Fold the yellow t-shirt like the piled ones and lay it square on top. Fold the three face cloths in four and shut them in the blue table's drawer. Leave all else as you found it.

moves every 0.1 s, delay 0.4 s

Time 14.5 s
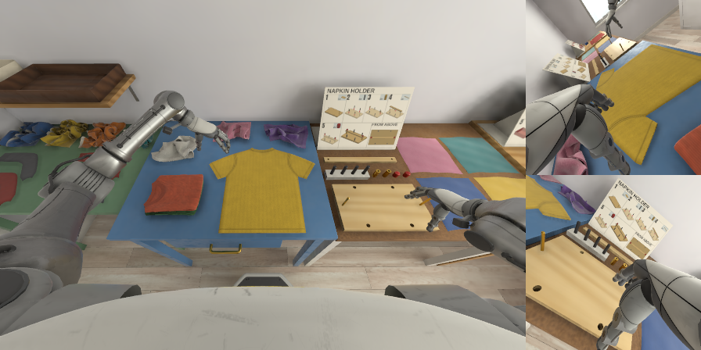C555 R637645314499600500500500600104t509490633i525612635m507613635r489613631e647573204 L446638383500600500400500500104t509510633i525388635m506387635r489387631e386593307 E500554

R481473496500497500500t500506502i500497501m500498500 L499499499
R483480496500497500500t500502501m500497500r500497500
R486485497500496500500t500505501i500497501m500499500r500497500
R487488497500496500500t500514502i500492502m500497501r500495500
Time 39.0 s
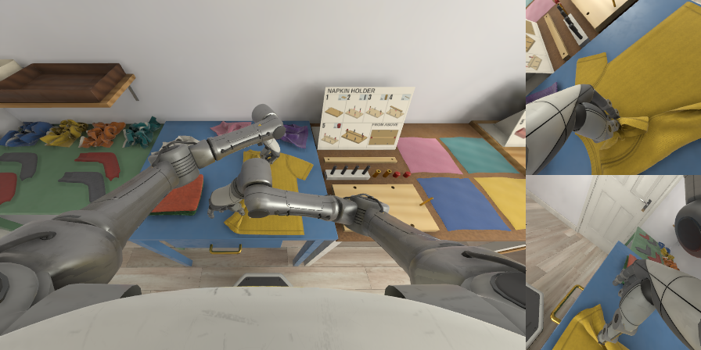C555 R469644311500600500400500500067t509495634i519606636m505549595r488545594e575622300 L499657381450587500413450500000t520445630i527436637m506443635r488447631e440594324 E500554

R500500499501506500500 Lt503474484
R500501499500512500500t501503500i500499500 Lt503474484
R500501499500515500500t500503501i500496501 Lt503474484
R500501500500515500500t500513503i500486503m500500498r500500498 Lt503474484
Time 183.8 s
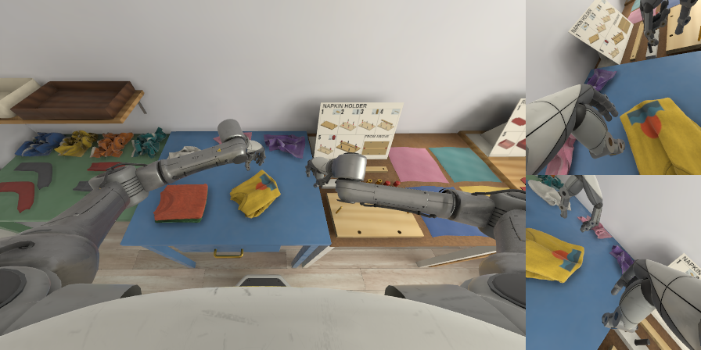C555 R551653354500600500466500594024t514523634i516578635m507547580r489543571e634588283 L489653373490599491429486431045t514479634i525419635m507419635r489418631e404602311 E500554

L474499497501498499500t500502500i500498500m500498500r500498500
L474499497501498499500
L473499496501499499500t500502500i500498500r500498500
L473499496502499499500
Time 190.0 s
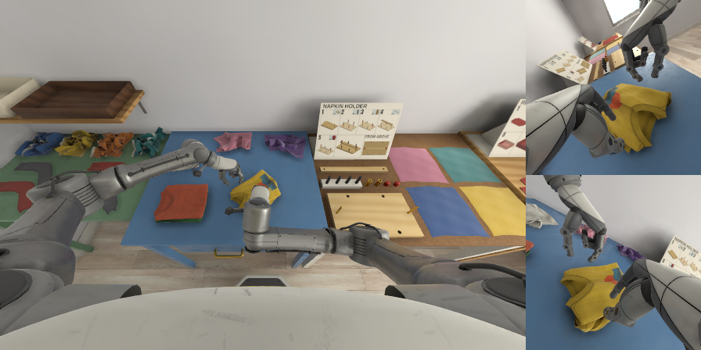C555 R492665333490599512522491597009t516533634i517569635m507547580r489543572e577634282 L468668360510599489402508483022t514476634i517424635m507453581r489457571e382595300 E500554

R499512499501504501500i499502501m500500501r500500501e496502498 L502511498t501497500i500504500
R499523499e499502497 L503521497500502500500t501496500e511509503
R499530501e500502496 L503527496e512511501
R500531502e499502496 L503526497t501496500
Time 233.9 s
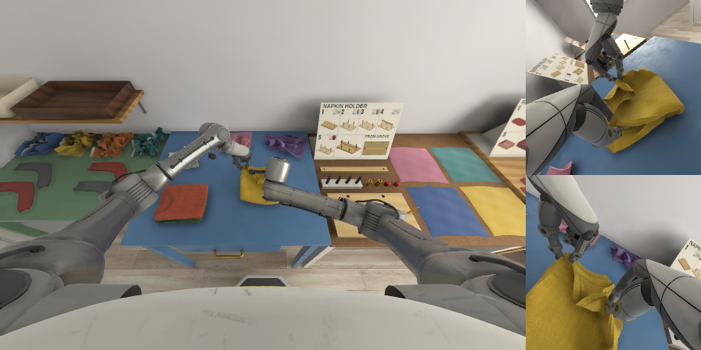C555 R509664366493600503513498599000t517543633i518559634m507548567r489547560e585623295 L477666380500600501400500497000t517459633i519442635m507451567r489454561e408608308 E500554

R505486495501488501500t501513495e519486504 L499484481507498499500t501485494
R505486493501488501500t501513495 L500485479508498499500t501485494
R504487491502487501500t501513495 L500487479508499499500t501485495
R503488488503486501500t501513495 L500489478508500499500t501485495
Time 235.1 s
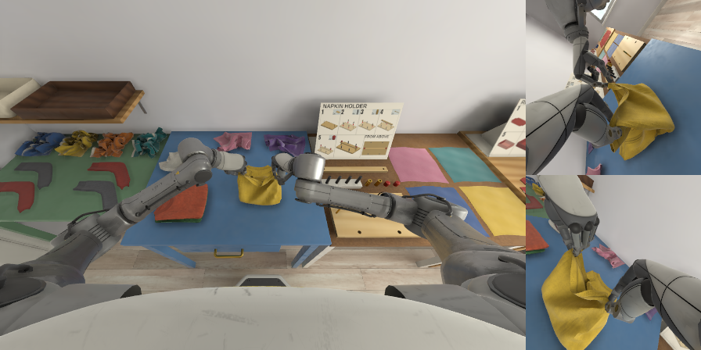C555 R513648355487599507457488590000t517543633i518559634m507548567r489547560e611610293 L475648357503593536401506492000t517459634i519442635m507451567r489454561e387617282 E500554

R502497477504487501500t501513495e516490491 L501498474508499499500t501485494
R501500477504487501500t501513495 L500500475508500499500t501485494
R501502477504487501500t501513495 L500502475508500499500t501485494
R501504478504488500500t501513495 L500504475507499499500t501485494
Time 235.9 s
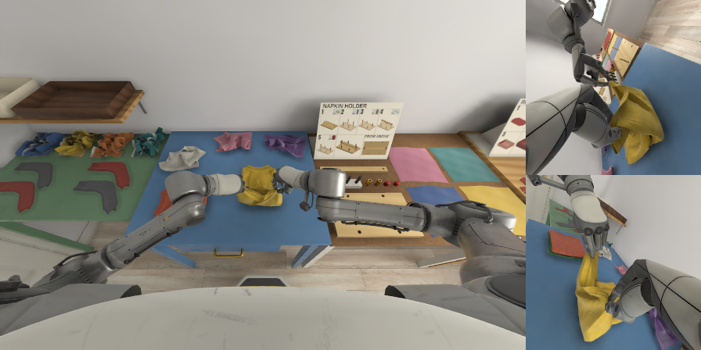C555 R514645337481597513428477565000t517543633i518559634m507548567r489547560e625603285 L475645338505583555401511492000t517459634i518443635m507451567r489454561e384626258 E500554

R501509480504490499500t501513495 L500510477507499499500t501485494
R501510480504489500500t501513495 L500511477507499499500t501484494
R501510480504488500500t501513495 L500511477507500500500t501484494i502515494
R501511480504488500500t501513495 L500512478507500499500t501484494
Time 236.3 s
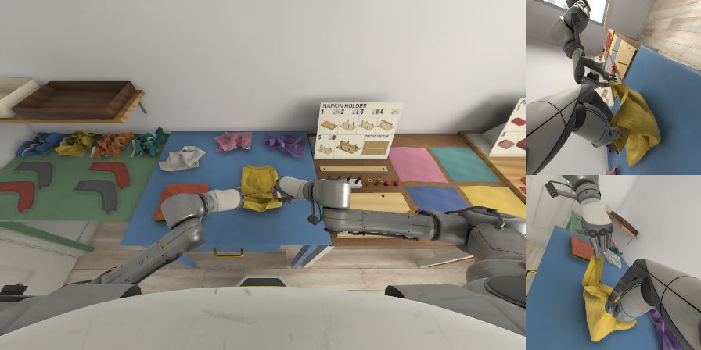C555 R514648328479597516418474551000t517543633i518559634m507548567r489547560e629602281 L475648329506577563401514492000t517458634i518442635m507451567r489454561e385630242 E500554

R500512480504489500500t501513495 L500513478507499499500t501484494
R501514481504490501500t501513495 L500515479507499499500t502484494
R501515481503491502500t501513495 L500516480506500500500t502484494
R501516482502492502500t501513495 L501516482505500500500t502484494
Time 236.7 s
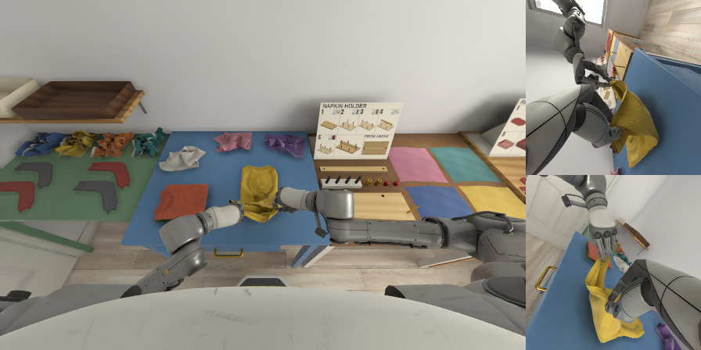C555 R515652320477596519411472536000t517543633i518559634m507548567r489547560e631600277 L475652320506570571401515493000t517459634i518443635m507451567r489454561e387631225 E500554

R501516484502493502500t501513495 L501517483504500499500t502484494
R501518485503493502500t501513495 L500519484504500499500t502484494
R500518485503493502500t501513495 L499519485505500500500t502484494
R500519486502493502500t501513495 L500520487505500500500t502484494
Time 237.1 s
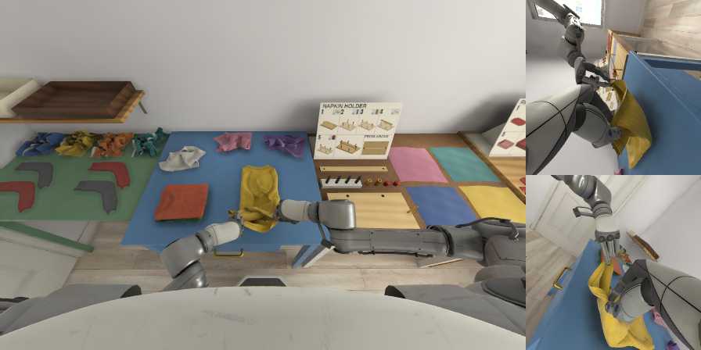C555 R515658313473594520407469521000t517543633i518559634m507548567r489547560e633601274 L475658312506564577402517494000t517459634i518443635m507451567r489454561e391629209 E500554

R501520487502493502500t501513495 L500520488504500500500t502484494
R501520489502494502500t501513495 L500521489504500500500t502484494
R500520489502494502500t501513495 L500521490504500500500t502484494
R500515491501495501500t501513495 L500515492503500499500t502484494
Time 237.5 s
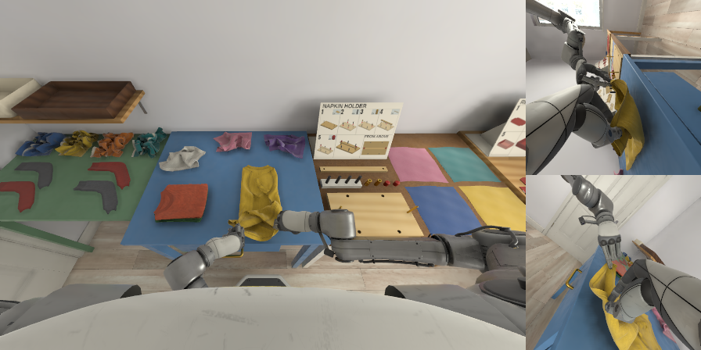C555 R515666306468592521407465510000t517543633i518559634m507548567r489547560e633603270 L476666306507558581402518495000t517459634i518443635m507451567r489454561e395628198 E500554

R500507496t501513495 L500507496t502484494
Rt501513495 Lt502484494
Rt501513495 Lt502484494
Rt501513495 Lt502484494
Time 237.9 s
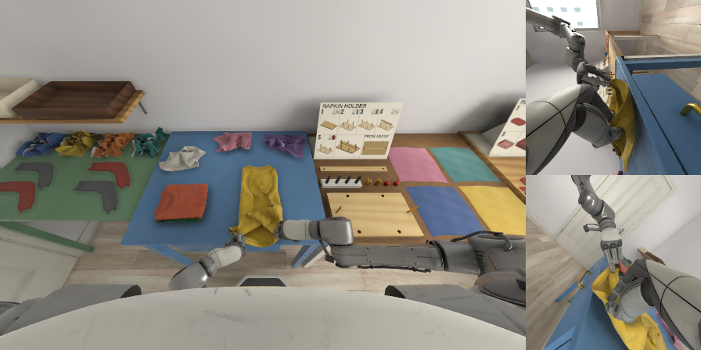C555 R515675302463591520407463501000t517543633i518559634m507548567r489547560e632605268 L476675302507554584402519496000t517459634i518443635m507451567r489454561e400627192 E500554

Rt501513495 Lt502484494
R499499499501500500500t501513495 Lt502484494
Rt501513495 Lt502484494
Rt501513495 Lt502484494
R499500499t501513495 Lt502484494
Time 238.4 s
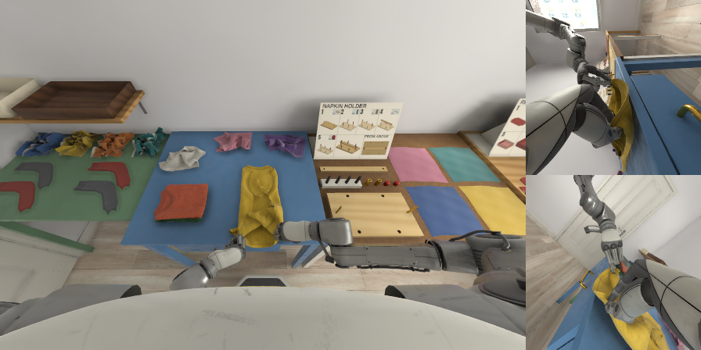C555 R515676302463591520407463500000t517543633i518559634m507548567r489547560e632605268 L476676301507553584402519496000t517459634i518443635m507451567r489454561e402627191 E500554

Rt501513495 Lt502484494
Rt501513495 Lt502484494
R500499499t501513495 Lt502484494
Rt501513495 Lt502484494
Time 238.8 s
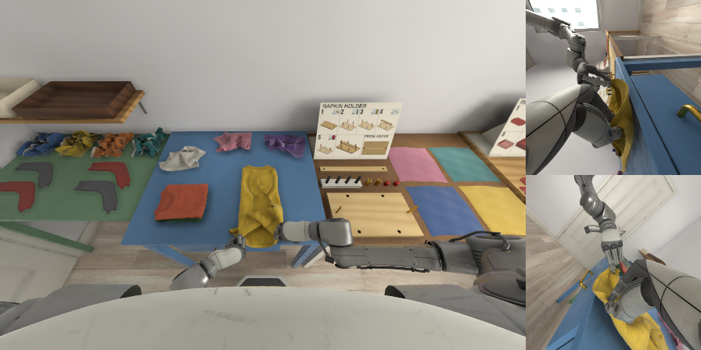C555 R515676302463591521407462499000t517543633i518559634m507548567r489547560e632606268 L476676302507553584402519496000t517459634i518443635m507451567r489454561e402627191 E500554

R503504498499499503500t501513495 L499502497t502484494
R507511496498497507500t501513495 L497506495t502484494
R510513496497496510500t501513495 L497508494t502484494
R509511497497496510500t501513495i502488495 L498507495t502484494
R506506498497497507500t501510497i502490497 L499505497t502484494
Rt500509497i501491497 L498503498t502484494
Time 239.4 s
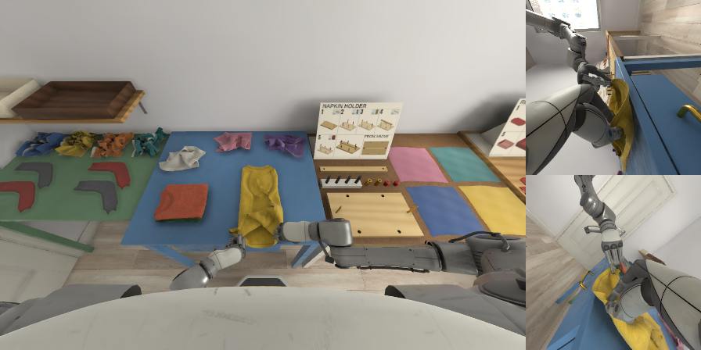C555 R515677301462590520408461499000t517543633i518559634m507548567r489547560e632606267 L476676301507553584402519496000t517459634i518443635m507451567r489454561e402627191 E500554

R501500499t500507498i501493498m500500502r500499501 L498501498t502484494
R500499499t500502499i500498499m500500504r500498505 Lt502484494
Rt499494501i499506501m499500507r500497508 L500500499t502484494
Rt499492501i499508501m499499507r500499506 L500501499t502484494
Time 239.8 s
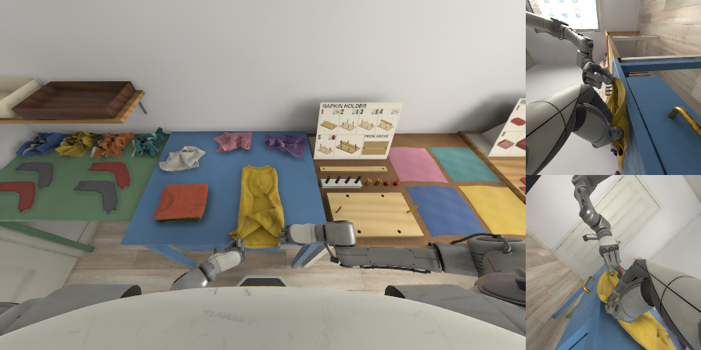C555 R518681300449585514414449496000t517543633i518559634m507548567r489547560e632606267 L475680300507553584402519496000t517459634i518443635m507451567r489454561e402627190 E500554

R500499499t499492501i499509501r500499506 Lt502484494
Ri499504500m500500503 Lt502484494
Rt500499500m500500502 Lt502484494
Rm500500502r500500501 Lt502484494
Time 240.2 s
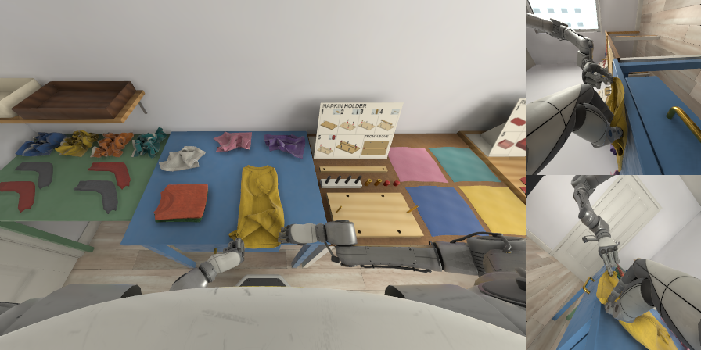C555 R519681300449585513414449496000t517542633i518559635m507548571r489544565e632605267 L475680299507553584402519496000t517459634i518443635m507451567r489454561e402626190 E500554

Rt500498500i500503500m500500502 Lt502484494
R500499499m500500502 Lt502484494
Lt502484494
Rm500499501 Lt502484494
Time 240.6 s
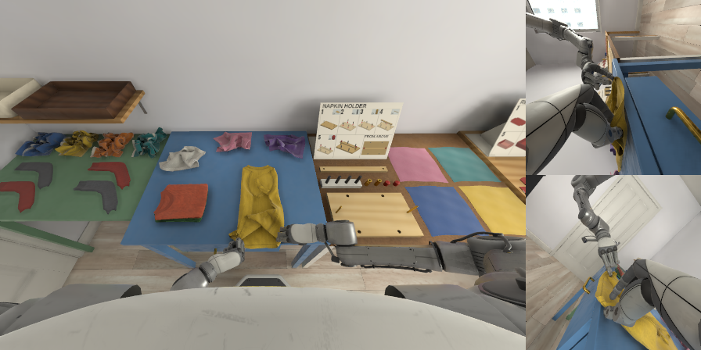C555 R519681300449585513414449496007t516534634i517567635m507548578r489543571e632605267 L475680299507553584402519496000t517459634i518443635m507451567r489454561e402627189 E500554

R502496500499501498500t499497500i499503500 Lt502484494
R505492500497503494500t500499500i500501500 Lt502484494
R507487501496504491500t499496500i499504500 Lt502484494
R507484501496505491500t500499500i500501500 Lt502484494
R505482502496506491500t499496500i499504500 Lt502484494
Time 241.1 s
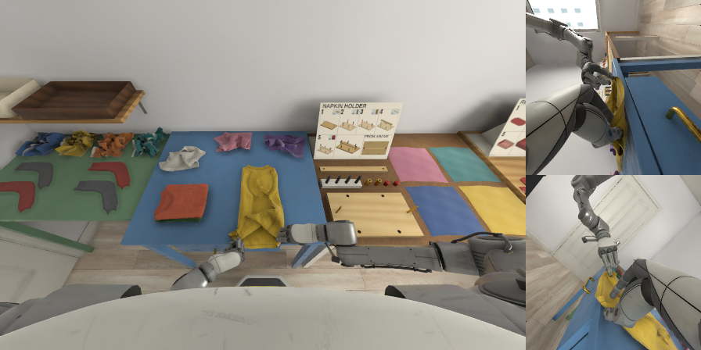C555 R519681300449585513414449496010t516532634i517569635m507547580r489543571e633605267 L475680299507553584402519496000t517459634i518443635m507451567r489454561e402627189 E500554

R502483502495507491500t500499500i500501500 Lt502484494
R499483505495509491500t500497500i500503500 Lt502484494
R497483507495511491500t500499500i500501500 Lt502484494
R497483510495511491500t500498500i500503500 Lt502484494
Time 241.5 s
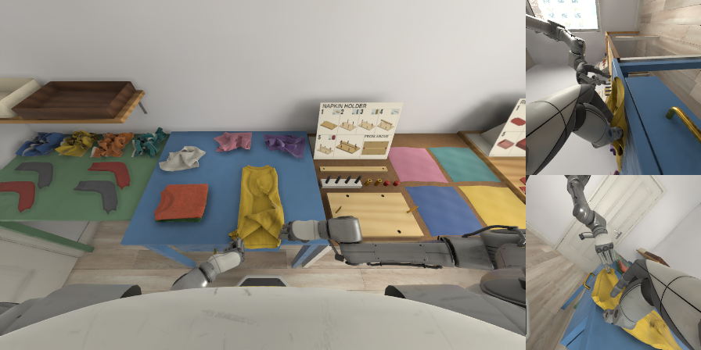C555 R522676301461591511409460505014t515529634i516572635m507547580r489543571e636599269 L475680299507553584402519496000t517459634i518443635m507451567r489454561e402627189 E500554

R497484511495510492500t500499500i500501500 Lt502484494
R497485513496510493500t500498500i500502500 L499500499t502484494
R496485513496509493500t500499500e494495518 Lt502484494
R496485513496509493500t500499500e492494521 Lt502484494
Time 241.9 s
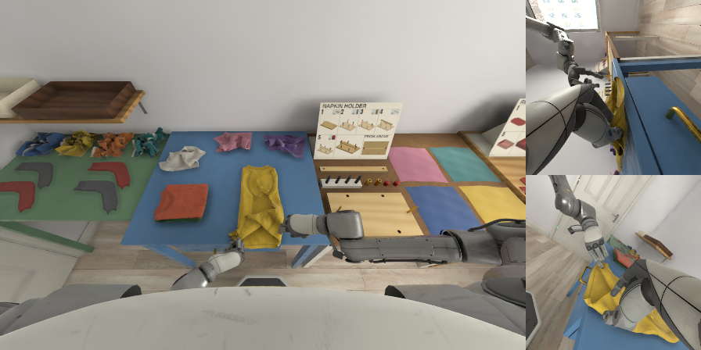C555 R523669303474596508406473521018t515527634i516574635m507547580r489543571e637596272 L475680299507553584402519496000t517459634i518443635m507451567r489454561e402627189 E500554

R496485513497508493500t500499500 Lt502484494
R497489509498506495500 Lt502484494
Lt502484494
Lt502484494
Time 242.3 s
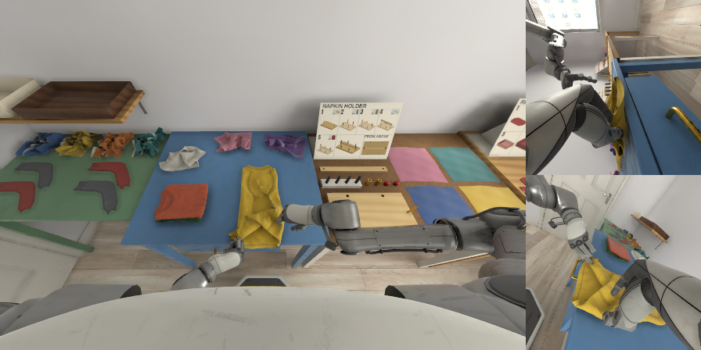C555 R522663309486599504408485535020t514526634i517576635m507547580r489543571e635594278 L475681299507553584402519496000t517459634i518443635m507451567r489454561e402627189 E500554

R500499499 Lt502484494
R499499499t500501500 Lt502484494
R493505500500502499500t500503500i500498500 Lt502484494
R484512500500504498500t500501500i499500500 Lt502484494
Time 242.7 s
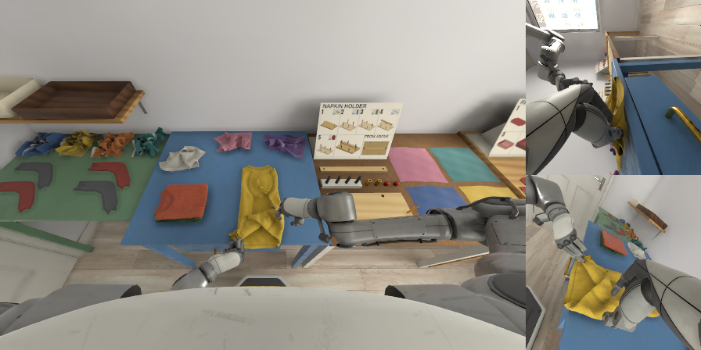C555 R522660312491600502410491542021t514525634i517576635m507547580r489543571e633593283 L475681299507553584402519496000t517459634i518443635m507451567r489454561e402627189 E500554

R479517499499506497500t500501500 Lt502484494
R478518499499507496500t500506499i500494499m500500499r500500499 Lt502484494
R479518499499507496500t500502500i500498500m500500501r500500501 Lt502484494
R481519499499508496500m500500501r500500501 Lt502484494
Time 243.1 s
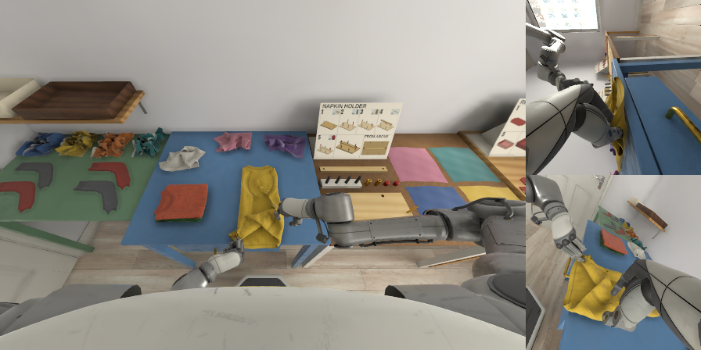C555 R520661312492600502410492544019t515526634i517576635m507547580r489543571e631594284 L475681299507553584402519496000t517459634i518443635m507451567r489454561e402627189 E500554

R484522499500507497500t500506499i501494499m500500499r500500499 Lt502484494
R487523499t500500501i500499500m500501500r500500499 L500499499t502484494
R492525499t500504499i500495499m500500499 Lt502484494
R496526499t499497501i499502501m500500501r500500501e492510495 Lt502484494
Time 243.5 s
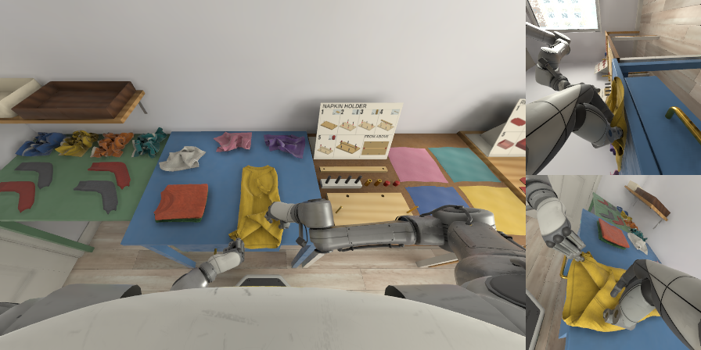C555 R511669312498600500415498553014t515530634i516573635m507547580r489543571e622607285 L475681299507553584402519496000t517459634i518443635m507451567r489454561e402626189 E500554

R500519499e496506496 Lt502484494
R500507499500500500500 Lt502484494
Lt502484494
Rt500499500 Lt502484494
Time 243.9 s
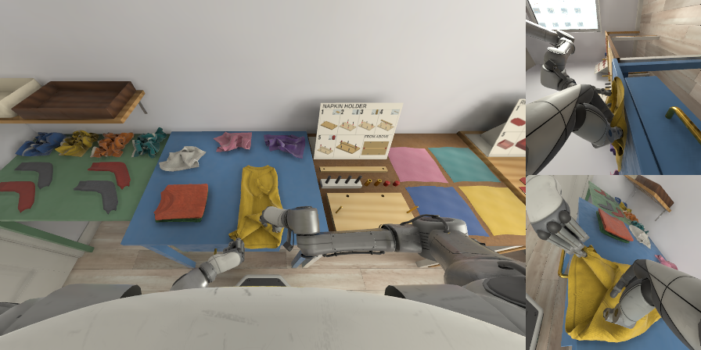C555 R507680312500600500418500557011t516532634i517570635m507547579r489543571e614616283 L475681299507553584402519496000t517459634i518443635m507451567r489454561e402626189 E500554

Lt502484494
Rt500501500i500498500 Lt502484494
Lt502484494
Rt500503500i500497500 Lt502484494
Rt501505499i501495499 Lt502484494
Rt501512497i501489497m500500497r500500497 Lt502484494
Rt501515496i502485496 Lt502484494
Rt501513496i502488496m500500496r500500497 Lt502484494
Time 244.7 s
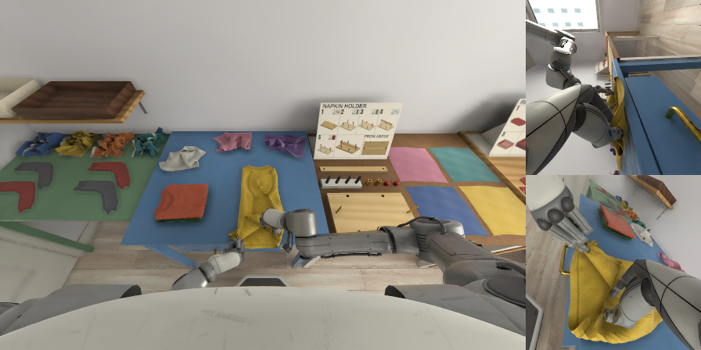C555 R507683312500600500418500557012t515530635i516571636m507547580r489544571e613617282 L475680299507553584402519496000t517459634i518443635m507451567r489454561e402626189 E500554

Rt500510497i501491497m500500497r500500497 Lt502484494
Rt500509497i501492497m500500497r500500497 Lt502484494
Rt500509497m500500497r500500497 Lt502484494
Rt500509497i501491497m500500497r500500497 Lt502484494
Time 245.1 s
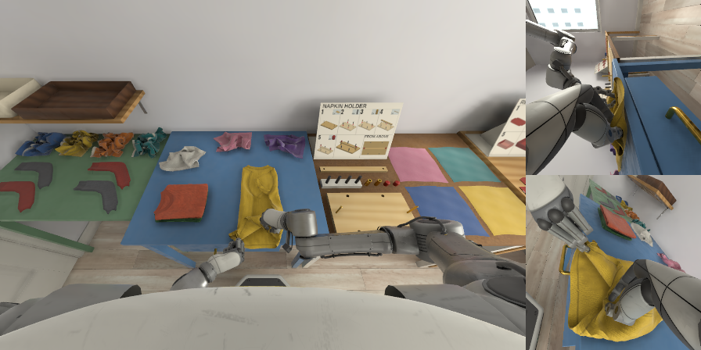C555 R507683312500600500418500557000t517542632i518559633m507547577r489544569e613617282 L475680299507553584402519496000t517459634i518443635m507451567r489454561e402626189 E500554

Rt500510497m500500497r500501497 Lt502484494
Rt500510497m500500497r500501497 Lt502484494
Rt501511496i502490496m500500497r500501497 Lt502484494
Rt501511496m500500497r500501498 Lt502484494
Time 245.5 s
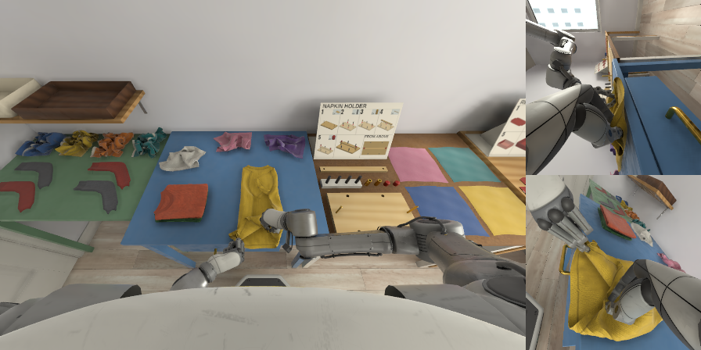C555 R507683312500600500418500557000t517543632i518559633m507547574r489544565e613617282 L475680299507553584402519496000t517459634i518443635m507451567r489454561e402626189 E500554

Rt501511496i502489496m500501498 Lt502484494
Rt501511496m500501498r500502499 Lt502484494
Rt501511496m500501499 Lt502484494
Rt501511496 Lt502484494
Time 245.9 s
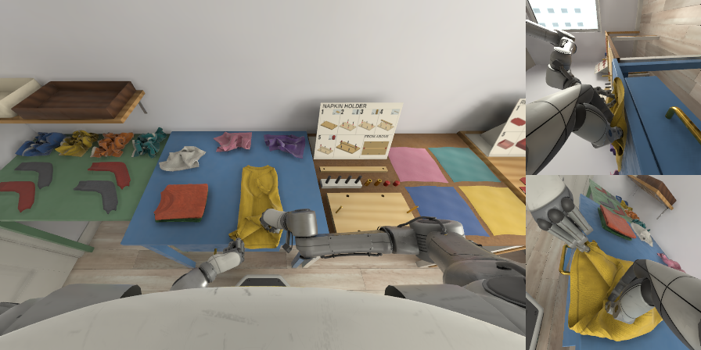C555 R507683312500600500418500557000t517543632i518559633m507547570r489545562e613617282 L475680299507553584402519496000t517459634i518443635m507451567r489454561e402626189 E500554

Rt501511496 Lt502484494
Rt501511496 Lt502484494
Rt501512496 Lt502484494
Rt501512496 Lt502484494
Rt501512496 Lt502484494
Rt501512496i502488496 Lt502484494
R501499499t501512496 Lt502484494
R503495498500499501500t501512496 Lt502484494
R505491496500497503500t501513495i502487495 Lt502484494
R505489495500496503500t501513495 Lt502484494
R506489495500496503500t501513495 Lt502484494
R505489495500496503500t501513495 Lt502484494
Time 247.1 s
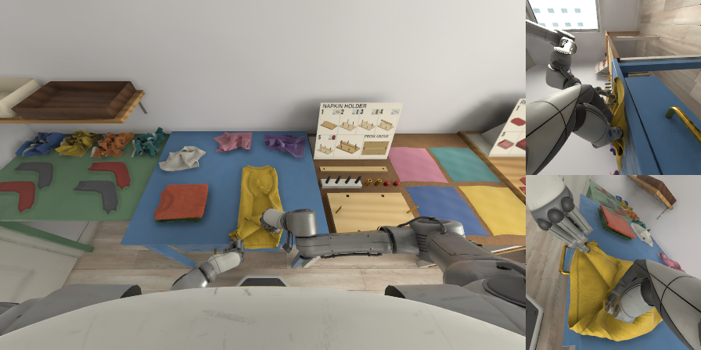C555 R507683312500600500418500557000t517543633i518558634m507548568r489547560e613617282 L475680299507553584402519496000t517459634i518443635m507451567r489454561e402626189 E500554

R505490496500497503500t501513495 Lt502484494
R503494497500498502500t501513495 Lt502484494
Rt501513495 Lt502484494
Rt501513495 Lt502484494
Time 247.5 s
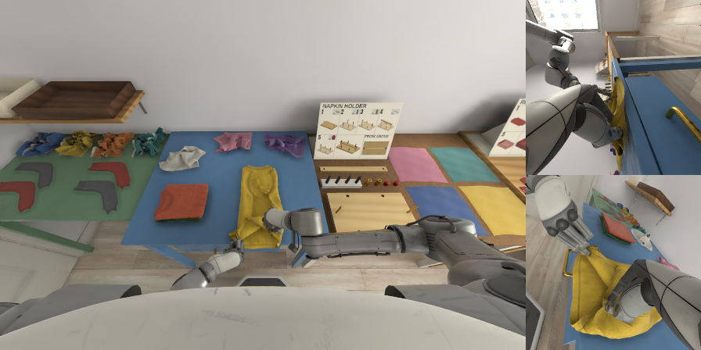C555 R509679311496600500415496553000t517543633i518558634m507548568r489547560e617614282 L475680299507553584402519496000t517459634i518443635m507451567r489454561e402626189 E500554

Rt501513495 Lt502484494
Rt501513495 Lt502484494
R503497497500497501500t501513495 Lt502484494
R508494493501492504500t501513495 Lt502484494
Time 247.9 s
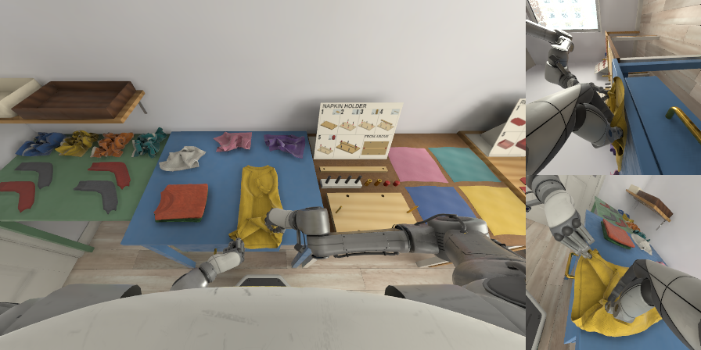C555 R510677310493600500413494550000t517543633i518558634m507548568r489547560e620611281 L475680299507553584402519496000t517459634i518443635m507451567r489454561e402626189 E500554

R513493491502489506500t501513495 Lt502484494
R516495491502488507500t501513495 Lt502484494
R517498491501487507500t501513495 Lt502484494
R517500492502488508500t501513495 Lt502484494
R517501492502489509500t501513495 Lt502484494
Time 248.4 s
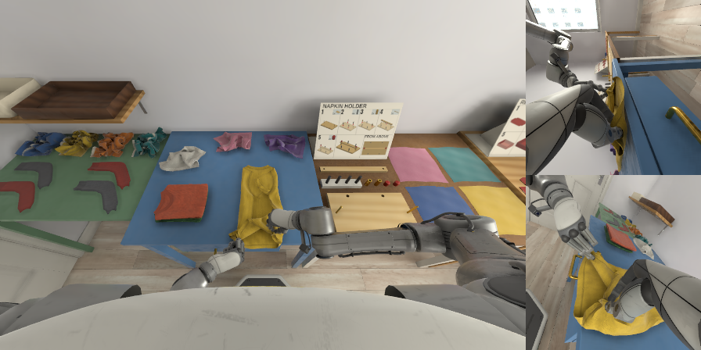C555 R512675308490599500410490543000t517543633i518558634m507548568r489547560e623609281 L475680299507553584402519496000t517459634i518443635m507451567r489454561e402626189 E500554

R517503492502489509500t501513495 Lt502484494
R518504493502490508500t501513495 Lt502484494
R518505494502491508500t501513495 Lt502484494
R513505496501493506500t501513495 Lt502484494
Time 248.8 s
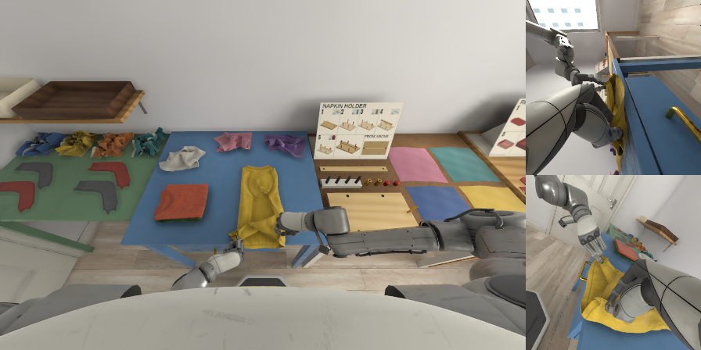C555 R519674305479598501406479526000t517543633i518558634m507548568r489547560e631600280 L475681299507553584402519496000t517459634i518443635m507451567r489454561e402626189 E500554

R506503498t501513495 Lt502484494
Rt501513495 Lt502484494
R499499499t501513495 Lt502484494
Rt501513495 Lt502484494
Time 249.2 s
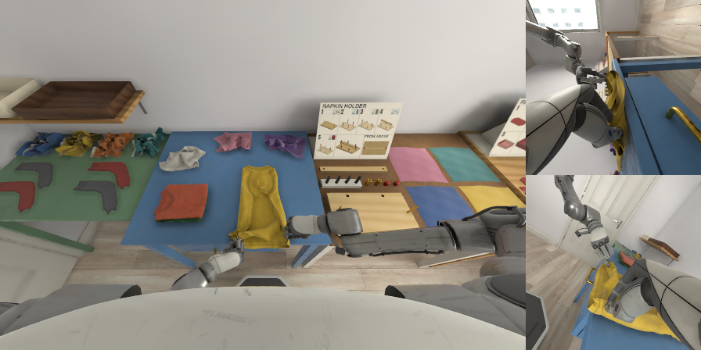C555 R525676302467594500406467512000t517543633i518558634m507548568r489547560e636593278 L475680299507553584402519496000t517459634i518443635m507451567r489454561e402626189 E500554

Rt501513495 Lt502484494
Rt501513495 Lt502484494
Rt501513495 Lt502484494
Rt501513495 Lt502484494
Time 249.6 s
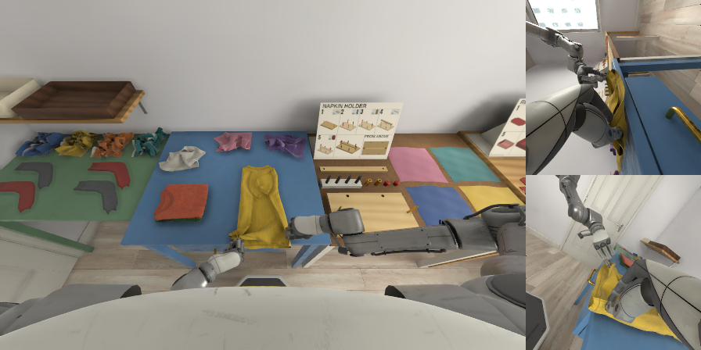C555 R526677302466594500407466510000t517543633i518558634m507548568r489547560e636592279 L475680299507553584402519496000t517459634i518443635m507451567r489454561e402626189 E500554

Rt501513495 Lt502484494
Rt501513495 Lt502484494
Rt501513495 Lt502484494
Rt501513495 Lt502484494
R503500499501500501500t501513495 Lt502484494
R508502498501499502500t501513495 Lt502484494
R511503497501498503500t501513495 Lt502484494
R511503498501498503500t501513495 Lt502484494
R511503498501499503500t501513495 Lt502484494
R510503498500499503500t501513495 Lt502484494
R507502498500499502500t501513495 Lt502484494
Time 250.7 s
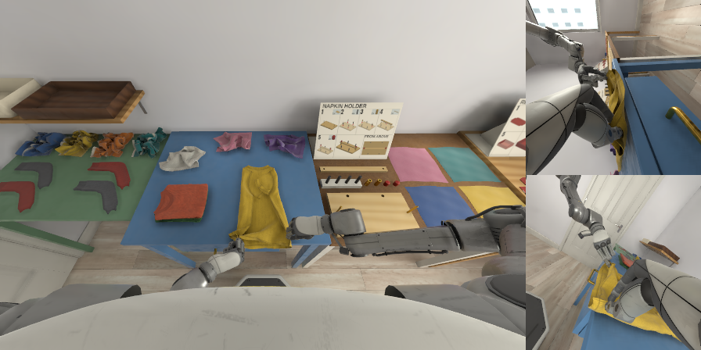C555 R528677302464593500407465510000t517543633i518558634m507548568r489547560e637591278 L475680299507553584402519496000t517459634i518443635m507451567r489454561e402626189 E500554

Rt501513495 Lt502484494
Rt501513495 Lt502484494
Rt501513495 Lt502484494
Rt501513495 Lt502484494
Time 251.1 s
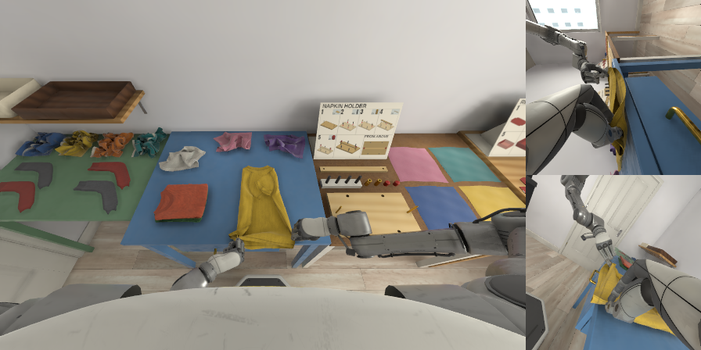C555 R532678301460592500409460507000t517543633i518558634m507548568r489547560e638590276 L475680299507553584402519496000t517459634i518443635m507451567r489454561e402626189 E500554

R500499499t501513495 Lt502484494
Rt501513495 Lt502484494
Rt501513495 Lt502484494
Rt501513495 Lt501486495i502512495m500501502r500500501
Rt501513495 L499500499t501493498i501505498m500502504r500502505
Rt501513495 Lt500501500i500496500m500503508r500501506
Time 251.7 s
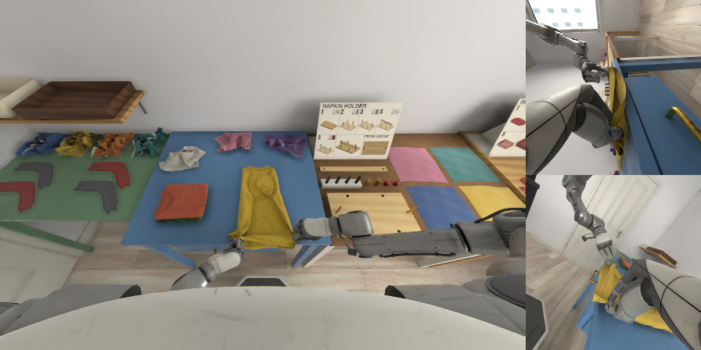C555 R533679301460591500409460507000t517543633i518558634m507548568r489547560e638590276 L475680299507553584402519496000t517459634i518443635m507451567r489454561e402626189 E500554

Rt501513495 L500501499t499503501i499494501m500501507r500503508
Rt501513495 Lt499504501i499494501r500501506
Rt501513495 Lm500500502r500501505
Rt501513495 Lt499503500i499497500m500500502r500500502
Rt501513495 L499500499m500500502
Rt501513495 Li500499500m500500502
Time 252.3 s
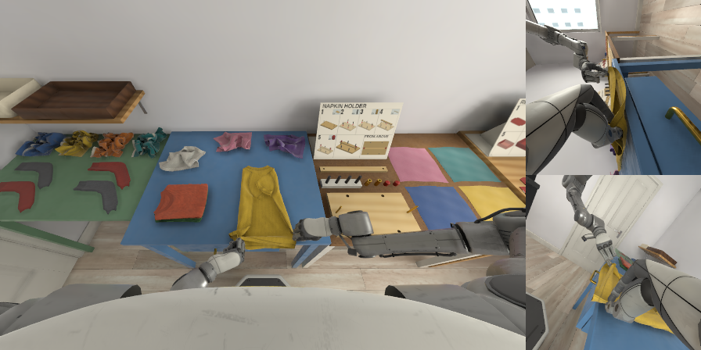C555 R533679301460591500409460507000t517543633i518558634m507548568r489547560e639590276 L475681299507553584402519496000t517460634i518440635m507454575r489456567e402627189 E500554

Rt501513495 Lm500500502
Rt501513495 Lt500502500i500497500m500499502
Rt501513495 L499500499
Rt501513495 Lt500502500
